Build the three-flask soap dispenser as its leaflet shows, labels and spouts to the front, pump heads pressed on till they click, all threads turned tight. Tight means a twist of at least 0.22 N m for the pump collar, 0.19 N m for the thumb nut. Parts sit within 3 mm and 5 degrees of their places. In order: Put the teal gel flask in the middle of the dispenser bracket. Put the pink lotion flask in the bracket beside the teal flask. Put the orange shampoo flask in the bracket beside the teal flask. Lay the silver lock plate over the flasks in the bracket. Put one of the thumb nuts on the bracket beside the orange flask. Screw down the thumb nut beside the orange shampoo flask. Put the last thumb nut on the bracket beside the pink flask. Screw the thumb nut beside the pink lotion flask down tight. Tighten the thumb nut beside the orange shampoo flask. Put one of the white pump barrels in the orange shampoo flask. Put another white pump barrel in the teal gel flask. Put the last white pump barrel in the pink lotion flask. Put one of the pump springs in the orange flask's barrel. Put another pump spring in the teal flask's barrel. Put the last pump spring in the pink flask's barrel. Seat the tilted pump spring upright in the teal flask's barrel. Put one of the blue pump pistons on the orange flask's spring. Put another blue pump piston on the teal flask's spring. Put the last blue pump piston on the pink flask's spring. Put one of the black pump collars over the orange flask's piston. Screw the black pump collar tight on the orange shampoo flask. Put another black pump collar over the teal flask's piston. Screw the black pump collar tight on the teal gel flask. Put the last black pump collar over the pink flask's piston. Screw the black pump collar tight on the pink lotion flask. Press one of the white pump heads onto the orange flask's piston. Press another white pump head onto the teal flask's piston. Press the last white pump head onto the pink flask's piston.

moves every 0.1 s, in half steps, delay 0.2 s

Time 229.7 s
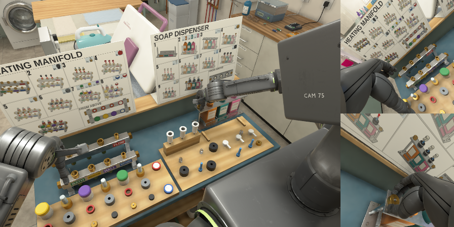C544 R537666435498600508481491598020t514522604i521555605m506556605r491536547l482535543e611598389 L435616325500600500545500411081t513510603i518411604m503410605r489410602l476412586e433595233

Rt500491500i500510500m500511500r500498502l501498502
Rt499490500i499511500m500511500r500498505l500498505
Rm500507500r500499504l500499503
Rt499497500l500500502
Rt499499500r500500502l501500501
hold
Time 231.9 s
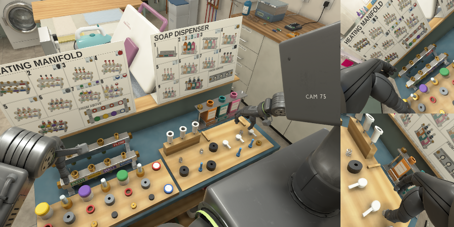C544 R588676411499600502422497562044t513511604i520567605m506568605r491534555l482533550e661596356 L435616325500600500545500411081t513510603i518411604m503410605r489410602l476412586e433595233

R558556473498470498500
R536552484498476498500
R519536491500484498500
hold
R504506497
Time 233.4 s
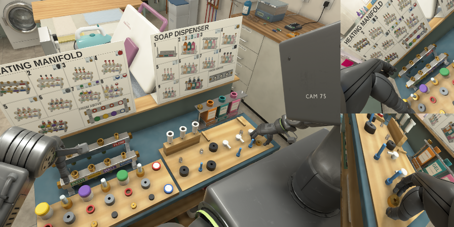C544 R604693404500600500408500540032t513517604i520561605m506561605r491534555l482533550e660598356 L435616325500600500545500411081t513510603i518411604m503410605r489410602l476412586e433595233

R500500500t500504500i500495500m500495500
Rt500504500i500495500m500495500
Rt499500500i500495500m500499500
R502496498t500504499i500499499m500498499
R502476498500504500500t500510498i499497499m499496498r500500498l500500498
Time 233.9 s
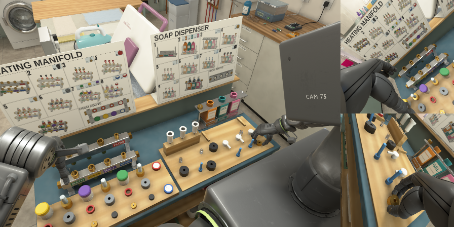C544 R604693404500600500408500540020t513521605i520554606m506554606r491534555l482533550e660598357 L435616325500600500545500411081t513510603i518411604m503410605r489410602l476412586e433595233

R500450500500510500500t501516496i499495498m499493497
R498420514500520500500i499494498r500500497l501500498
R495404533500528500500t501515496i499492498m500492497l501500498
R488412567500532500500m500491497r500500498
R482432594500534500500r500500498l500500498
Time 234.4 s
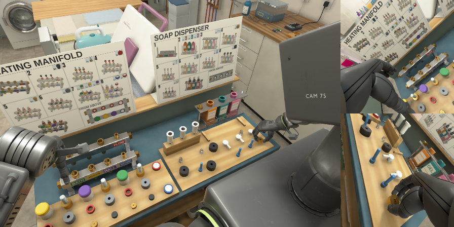C544 R604686405500600499411500545018t513523604i520553605m505554605r491534553l482533548e663597352 L435616325500600500545500411081t513510603i518411604m503410605r489410602l476412586e433595233

R479448611500534500500m500492497r500500498l500500498
R478454617500532500500
R478456619500532500500r500501498l500501498
R480456619502532500500
R480454619502532500500e439500564
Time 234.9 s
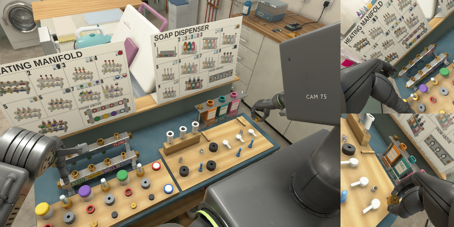C544 R600671425500600499425500566018t513523605i520553605m505553605r492533550l482533545e660595358 L435616325500600500545500411081t513510603i518411604m503410605r489410602l476412586e433595233

R478456617502532500500r500501498l500501499
R478460615502532498500
R479464611502532498500
R483482586502528500500
R489502556502522500500
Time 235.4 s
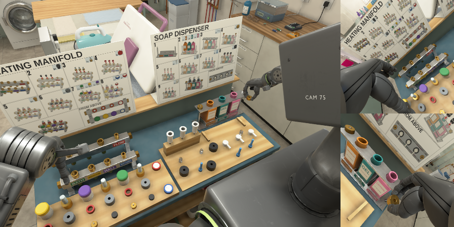C544 R596662451500600498442501582018t513523605i520553605m505553605r492535548l482534544e646595372 L435616325500600500545500411081t513510603i518411604m503410605r489410602l476412586e433596233

R496510527504514499500
R500506510
hold
hold
hold
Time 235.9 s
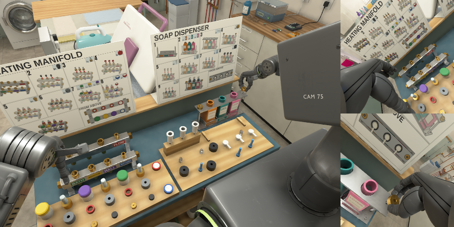C544 R594661464500600499455501590018t513523605i520553605m505553605r492535547l482535543e637595379 L435616325500600500545500411081t513510603i518411604m503410605r489410602l476412586e433596233

hold
hold
hold
R501498496
hold
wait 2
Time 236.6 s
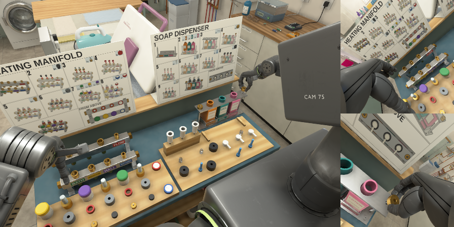C544 R593661464500600500455500590018t513523605i520553605m505553605r492535547l482535543e637595379 L435616325500600500545500411081t513510603i518411604m503410605r489410602l476412586e433596233

R498498498
R496496499
R496498499
R498502498
R500508498
R500512498
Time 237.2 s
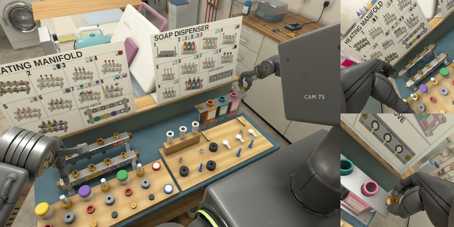C544 R593661464500600500455500590018t513523605i520553605m505553605r492535547l482535543e636595379 L435616325500600500545500411081t513510603i518411604m503410605r489410602l476412586e433596233

R500514498
R500514498
R500512498
hold
R501504496
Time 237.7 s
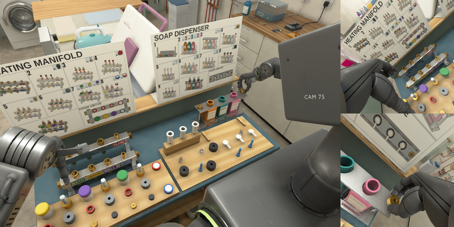C544 R593665464500600500455500590018t513523605i520553605m505553605r492535547l482535543e635597380 L435616325500600500545500411081t513510603i518411604m503410605r489410602l476412586e433596233

R499500496
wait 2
Rt501508498i499496499m500496499
Rt501500500i500500501m500499500
Rt500499500i500501500m500501500
Rt500498500i500502500m500502500
Rt500498500
Rt500497500i500503500m500503500
Rt500495500i500507500m500507500r500499503l500500501
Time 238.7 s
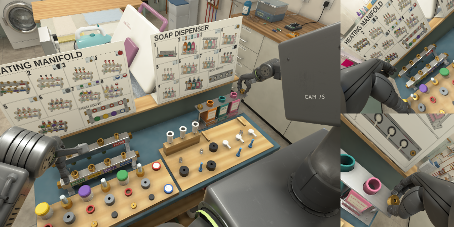C544 R593665464500600500455500590022t513521605i520555606m505556606r492535547l482535543e635597380 L435616325500600500545500411081t513510603i518411604m503410605r489410602l476412586e433596233

Rt500497500l501498503
Rm500503500r500498504l500499504
Rr500500505
Rr500500504l500500501
Rl500500501
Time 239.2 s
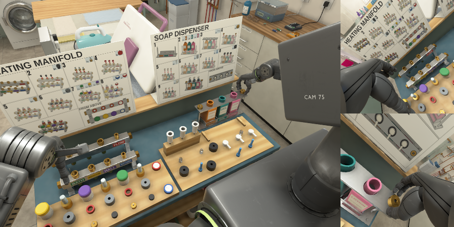C544 R593665464500600500455500590033t513517605i520562606m505562606r492533551l482533547e635597380 L435616325500600500545500411081t513510603i518411604m503410605r489410602l476412586e433596233

R492500489r500500502l500500501
R478500475
R478500463l501499502
R498500460
R520498473l500500501
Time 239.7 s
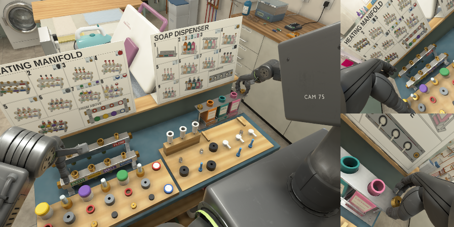C544 R590665462500600500455500590033t513517605i520562606m505562606r492534555l482533548e636597380 L435616325500600500545500411081t513510603i518411604m503410605r489410602l476412586e433596233

R531500493m500499499l500500501
R538500510
R543502517m498493498e496500503
R548502519m497489498
R547502517i500499499m497486497
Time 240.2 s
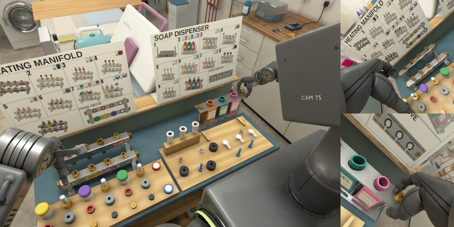C544 R593665459500600500455500589037t513517605i520562606m508571607r492534556l482533550e640596377 L434616325500600500545500411081t513510603i518411604m503410605r489410602l476412586e433596233

R529500516i498493499m498486497
R489500520i497488499m500494499
R453500509i498487499m500502501
R435498484i499490499m501505502
R449498461i500493499
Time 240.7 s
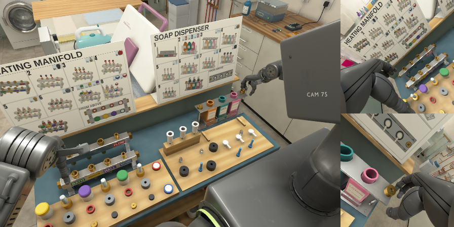C544 R598666463500600500456500590031t513516605i520564606m505557604r492534556l482533550e638597378 L436615325500600500545500410081t513510603i518411604m503410605r489410602l476412586e433595233

R485496456i500498499
R517498469i501504501
R533498493i501505501m500499499
R538500510
R541502518i500502500m498492498
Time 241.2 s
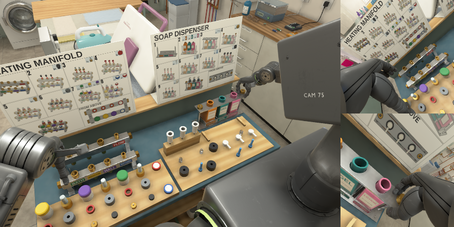C544 R591665458500600500455500589034t513517605i520559605m507567607r492534556l482533550e639596378 L435616325500600500545500411081t513510603i518411604m503410605r489410602l476412586e433595233

R546502519m497488498
R547502515m497485497
R529502516i498494500m498485497
R491500520i497488499m499492498e465502524
R455500509i498487499m500502501e461496524
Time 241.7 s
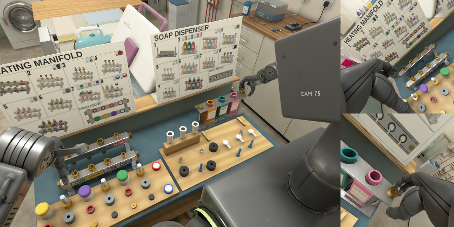C544 R598665462500600500455500589036t513517605i522572606m505560605r492534556l482533550e640597377 L435616325500600500545500411081t513510603i518411604m503410605r489410602l476412586e433595233

R437498484i498489499m501505502e480490513
R449498461i500493499m501505502e502488502
R485498456i500497499m501503500e522490488
R517498469i501503500e524496486
R531498493i501505501e513502492
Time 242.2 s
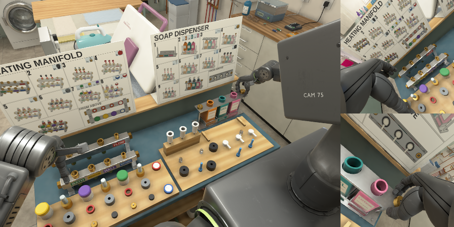C544 R590666460500600500456500590030t513517605i519556605m505561606r492534556l482533550e636596379 L435616325500600500545500411081t513510603i518411604m503410605r489410602l476412586e433595233

R536500510m499496499e502500498
R542500520m498492499e498506500
R546502519i500501500m497488498e498506500
R547502515m497485498
R529502516m498486497
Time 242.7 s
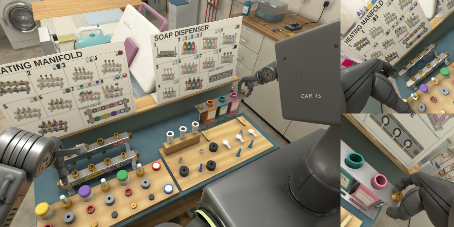C544 R594665460500600500455500589038t513517605i521565606m507571607r492534556l482533550e639595378 L434616325500600500545500411081t513510603i518411604m503410605r489410602l476412586e433595233

R491500520i497489499m499492498
R455500509i498487499m500502501
R437498484i498490499m500505502
R450498463i499493499m501505501
R483496456i500497499
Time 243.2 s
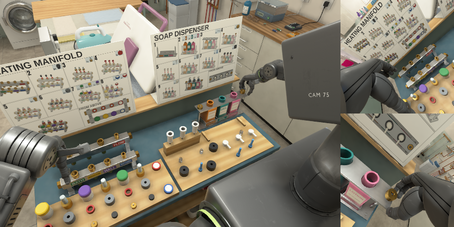C544 R595666463500600500456500590031t513516605i519561605m505558605r492534556l482533550e636596379 L436616325500600500545500410081t513510603i518411604m503410605r489410602l476412586e433595233

R517498469i501503501
R531498491i501505501
R538500510
R542502520m498493499
R546502519m497489498
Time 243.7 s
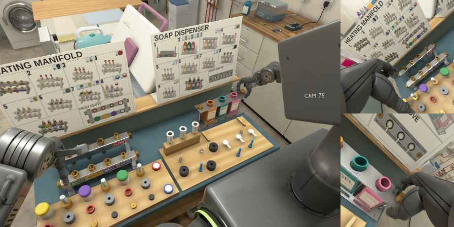C544 R592665458500600500455500589036t513517605i520561606m509570606r492534556l482533550e639595377 L435616325500600500545500411081t513510603i518411604m503410605r489410602l476412586e433595233

R547502517m497486498
R529502516i498494499m497486497
R491502520i497489499e465500522
R465500520i498488499m500501500
Ri499490499m501504501
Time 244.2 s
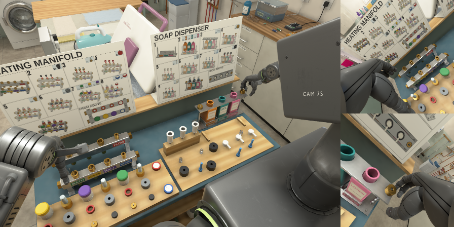C544 R599666462500600500455500589034t513517605i520568606m505558604r492534556l482533550e639596377 L435616325500600500545500410081t513510603i518411604m503410605r489410602l476412586e433595233

Ri500494499m501505501
R496498501i501500500
Ri501504501
hold
R490498487
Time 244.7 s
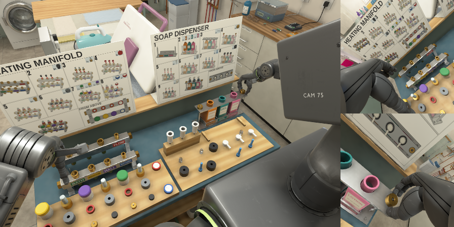C544 R594666465500600500455500590030t513517605i519558605m505561605r492534556l482533550e634596381 L435616325500600500545500411081t513510603i518411604m503410605r489410602l476412586e433595233

R469500469i500501500
R466498455
R489498453
R517498469
R531498493
